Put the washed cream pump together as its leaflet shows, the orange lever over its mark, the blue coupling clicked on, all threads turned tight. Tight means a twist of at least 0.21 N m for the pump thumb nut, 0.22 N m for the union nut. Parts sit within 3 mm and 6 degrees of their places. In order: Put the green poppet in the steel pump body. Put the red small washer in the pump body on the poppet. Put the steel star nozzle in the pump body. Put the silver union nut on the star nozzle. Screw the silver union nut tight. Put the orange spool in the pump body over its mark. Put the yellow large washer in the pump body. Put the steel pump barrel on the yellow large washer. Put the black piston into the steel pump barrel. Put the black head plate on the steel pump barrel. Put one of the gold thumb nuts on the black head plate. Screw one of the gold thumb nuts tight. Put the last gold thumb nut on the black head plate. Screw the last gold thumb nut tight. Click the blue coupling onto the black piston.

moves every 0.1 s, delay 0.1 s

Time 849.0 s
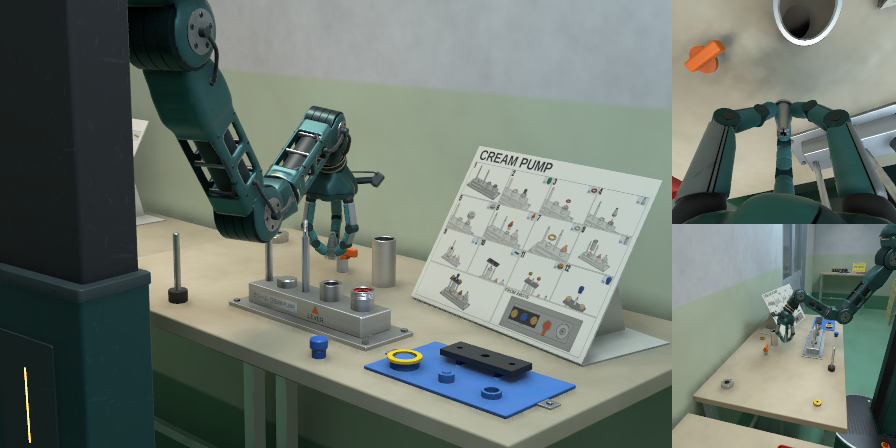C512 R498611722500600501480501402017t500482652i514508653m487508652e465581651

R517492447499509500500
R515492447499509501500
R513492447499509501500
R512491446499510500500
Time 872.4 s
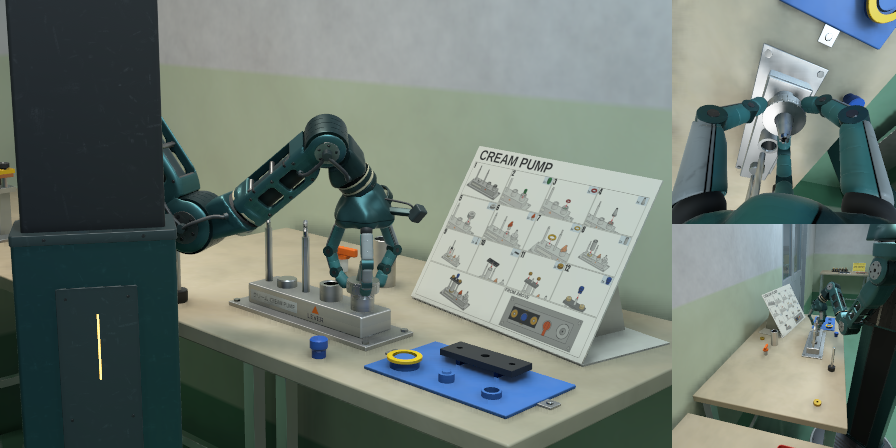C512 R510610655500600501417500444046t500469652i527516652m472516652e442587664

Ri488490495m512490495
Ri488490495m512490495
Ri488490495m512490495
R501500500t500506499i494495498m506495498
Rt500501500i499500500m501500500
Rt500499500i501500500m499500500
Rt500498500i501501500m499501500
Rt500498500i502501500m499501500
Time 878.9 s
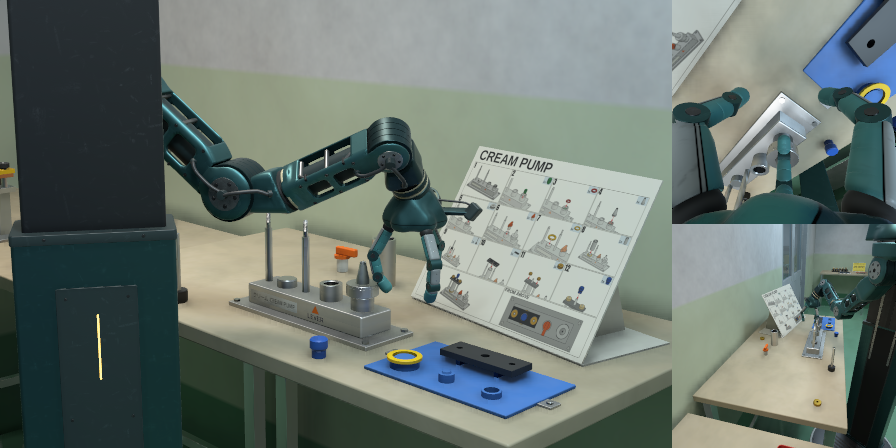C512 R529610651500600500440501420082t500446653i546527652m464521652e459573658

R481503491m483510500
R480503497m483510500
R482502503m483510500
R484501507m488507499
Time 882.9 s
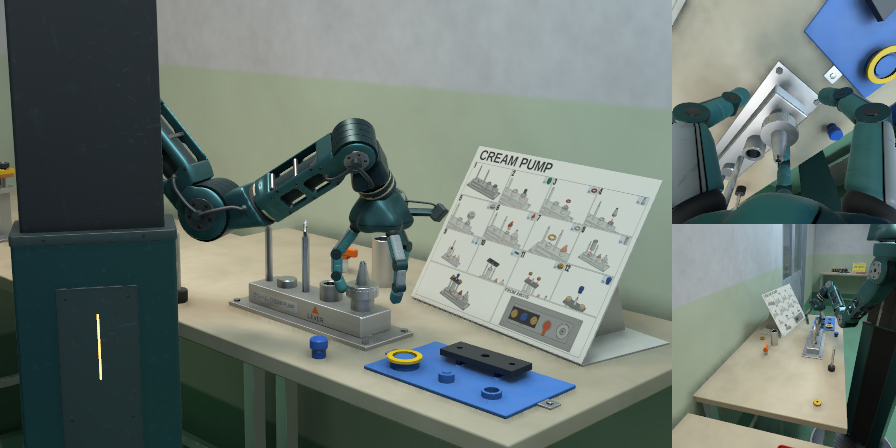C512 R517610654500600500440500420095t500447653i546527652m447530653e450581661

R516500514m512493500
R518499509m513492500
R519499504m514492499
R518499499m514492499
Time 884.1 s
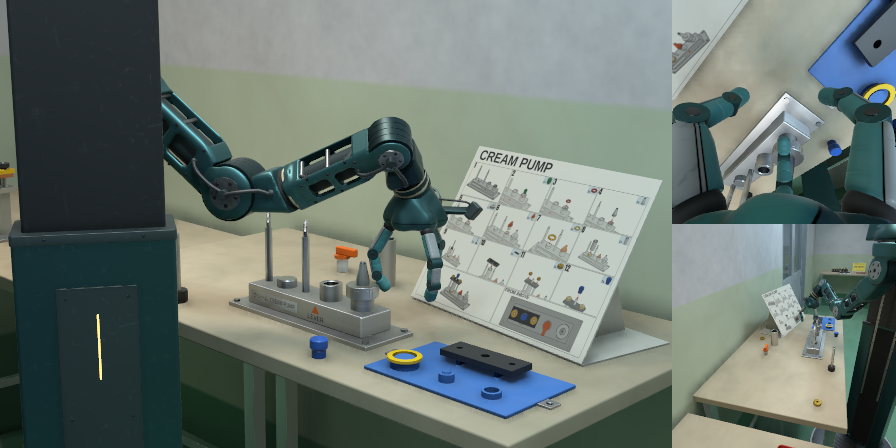C512 R530610653501600500440501420085t500446653i546527652m461523652e459572659

R483502486m487508501
R481502491m485509501
R481503496m484509500
R482503502m484509500
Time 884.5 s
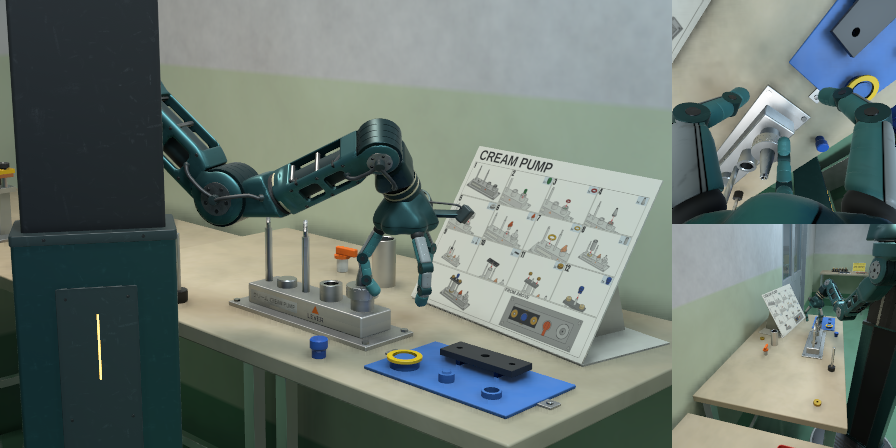C512 R525610646501600500440501420086t500446653i546527652m460523652e456574656

R483502507m488507499
R486500510
R491500512m503498500
R495500514m508495501
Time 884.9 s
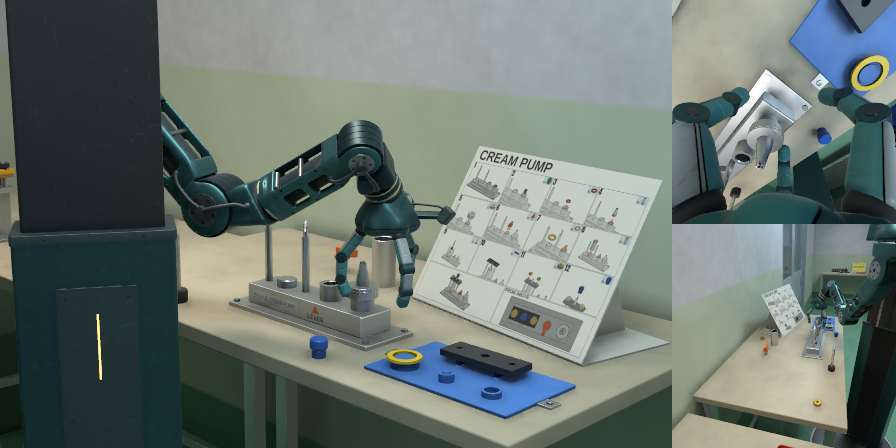C512 R518610648501600500440501420097t500446653i546527652m444532652e451579657

R498500515m509495501
R502500516m508495500
R507500518m509495500
R512500518m510494500
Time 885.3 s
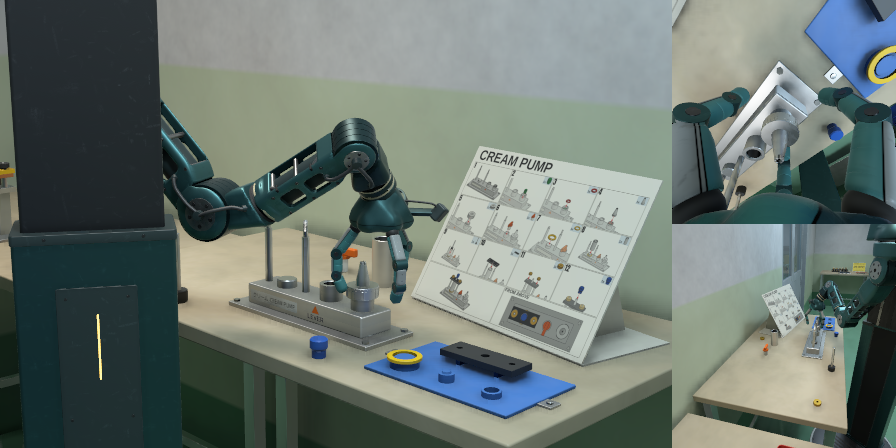C512 R517610654500600500440500420095t500447653i546527652m447530652e450581660

R516500515m512493500
R518500510m513493500
R519500504m514492499
R518499499m513492499
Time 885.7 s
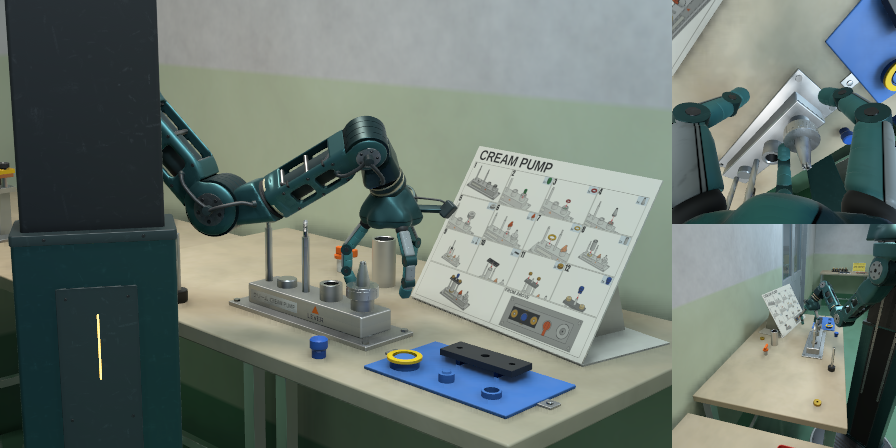C512 R521610661500600500440500420094t500447653i546527652m449530652e453579663

R516499494m511493499
R513499491m504498500
R509500488m499501501
R505500486m494504501
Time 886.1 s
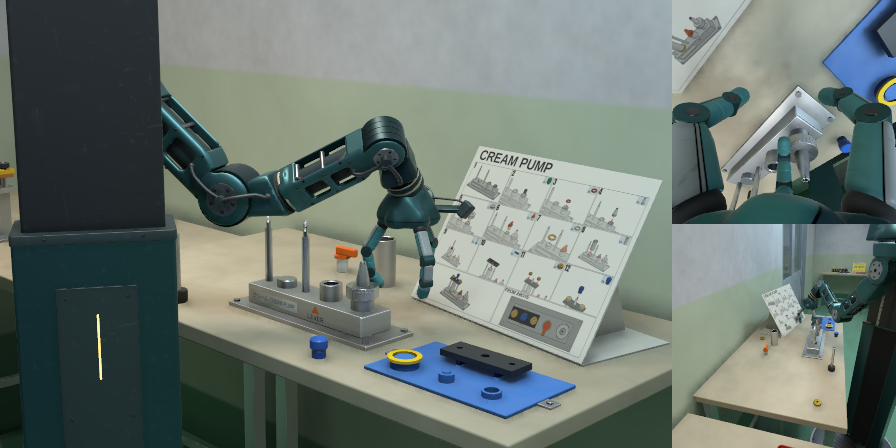C512 R528610659500600500440500420084t500446653i546527652m462522652e458575662

R501500484m493504501
R497500482m492505501
R492501482m491505500
R487502483m489506500
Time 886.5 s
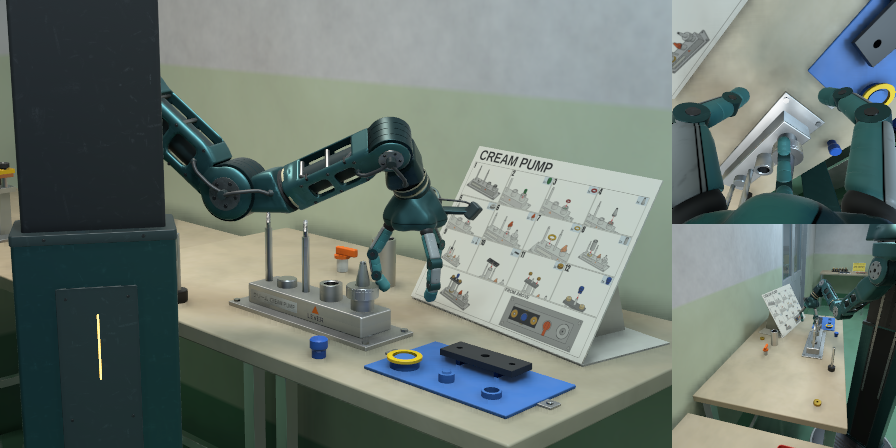C512 R530610653501600500440501420085t500446653i546527652m461523652e459572659

R484503486m488507500
R481503490m486508500
R481502496m485509500
R481503501m484509500
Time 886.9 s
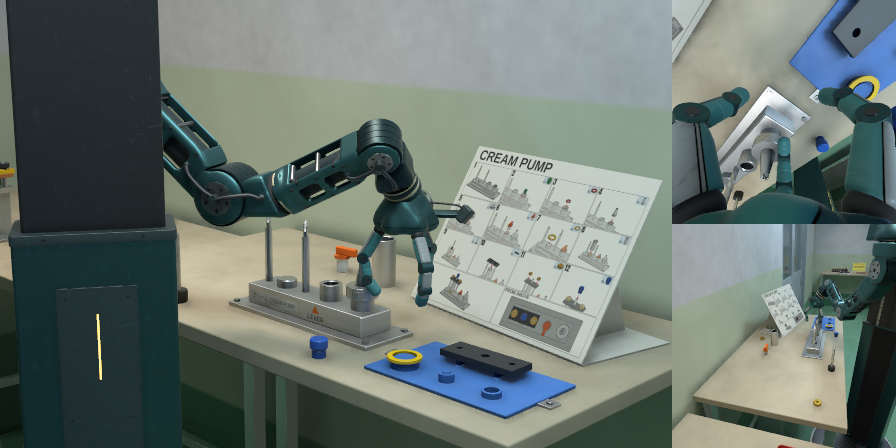C512 R525609647501600500440501420085t500446653i546527652m461523652e456574656

R483502507m487508500
R484502512m487508500
R490500513m495503500
R494501514m505497500
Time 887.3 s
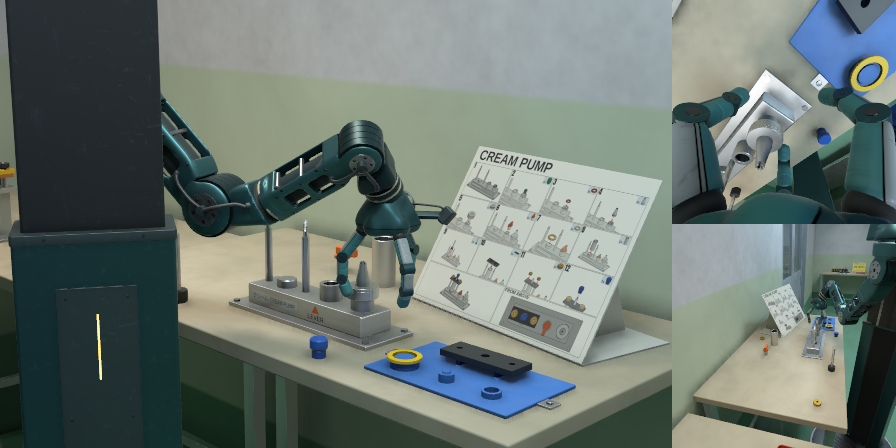C512 R518610648501600500440501420097t500446653i546527652m445532652e452579657

R499500515m509495500
R497500513m509495500
R492500508m508495500
R488500504m508495500
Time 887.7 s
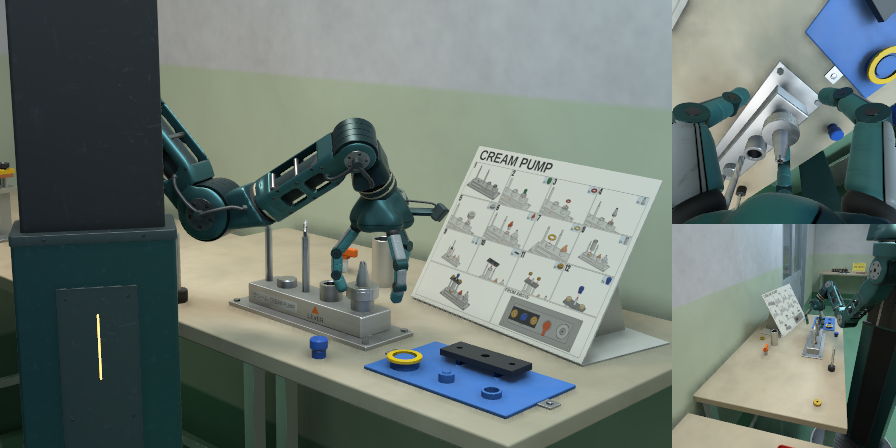C512 R516610654500600500440500420095t500447653i546527652m448530652e450581660

R486500502m506496500
R489500501m501499500
R494500500m499501500
R498500500
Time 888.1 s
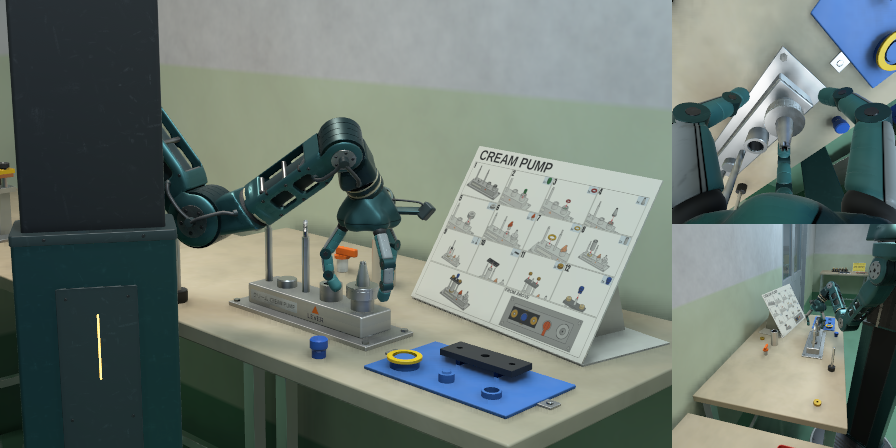C512 R511610655501600500440501420089t500446653i546527652m456526652e446584661

hold
hold
R498502500t500505500i496497500m505497500
R495503500
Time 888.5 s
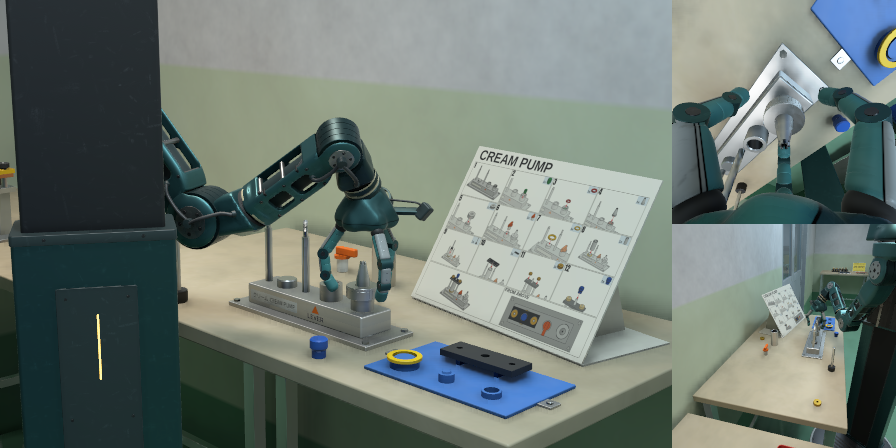C512 R511610655500600500440500420090t500446653i546527652m454526652e446584661

Rt500505500i496498500
Rt500505500i496498500m504498500
Rt500505500i496497500m504498500
Rt500505500i496497500m504498500
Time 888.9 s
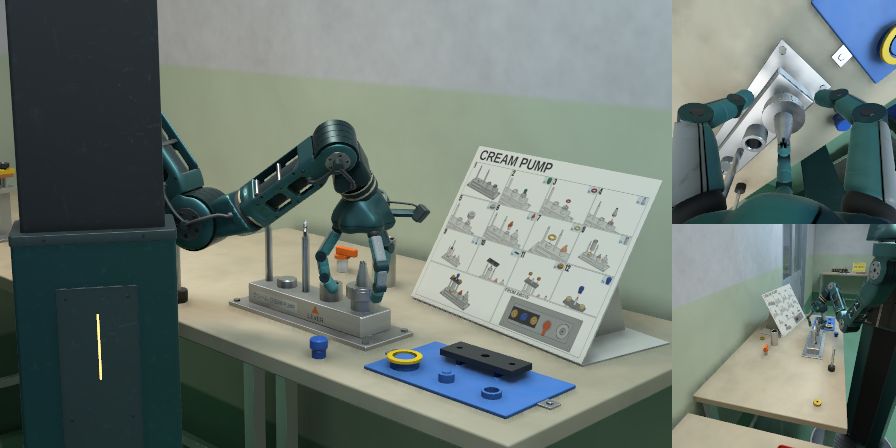C512 R509611655500600500440501420078t500453653i542524652m459523652e445585662

Rt500505500i496497500m504498500
Rt500506500i496497500m504498500
Rt500506500i496497500m504498500
Rt500506500i496497500m504498500
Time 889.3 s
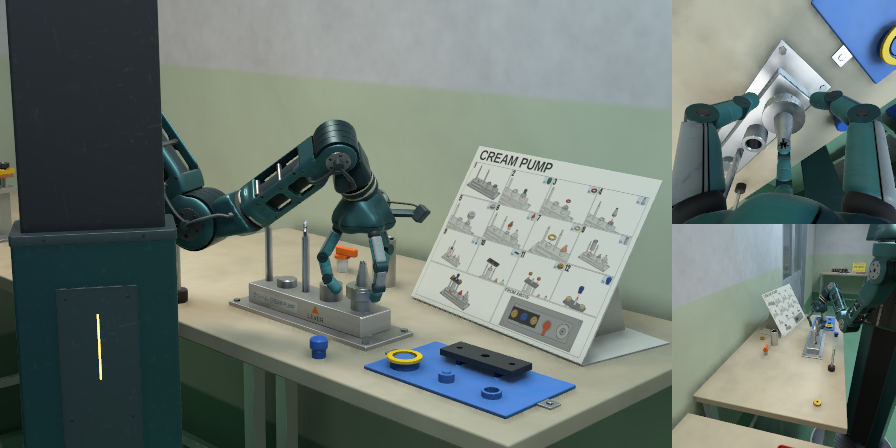C512 R510611655500600500440500420066t500459653i536521653m464521652e445585662

Rt500506500i496497500m504498500
Rt500506500i495497500m504498500
Rt500506500i495497500m504498500
Rt500501499i495497500m504498500
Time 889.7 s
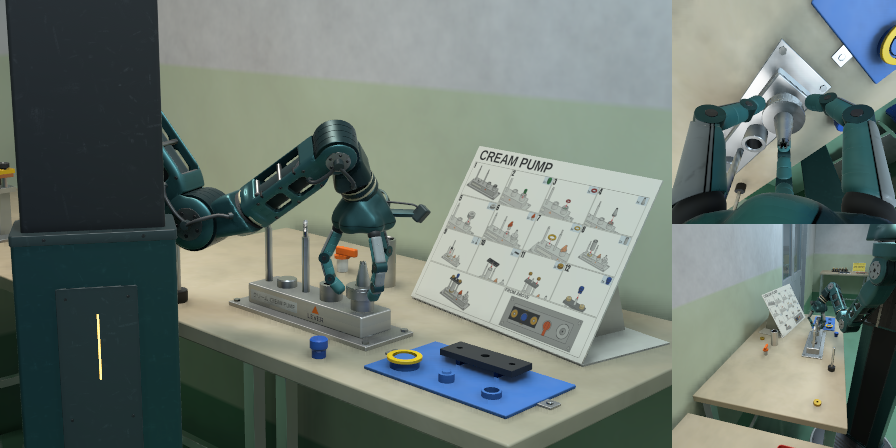C512 R510611655500600500440500420054t500467653i531518653m468518652e445585662

Rt500500499i495497500m504498500
Rt500503499i499499499m501500500
Rt500510498i492495497m508495498
Rt500516495i484491493m515491494
Rt500519493i480488491m520488491
